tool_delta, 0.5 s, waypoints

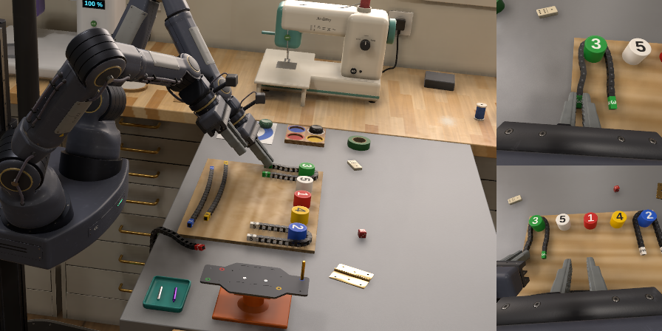R 36 781 1766, 66 75 -5, -7 0 -100, 23. L 110 882 1915, 66 74 -11, -16 0 -99, 9. Camera 1789, 3 42 90, 100 -7 0

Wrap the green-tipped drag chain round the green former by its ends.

R500500500500500500500 L502500496500500500514
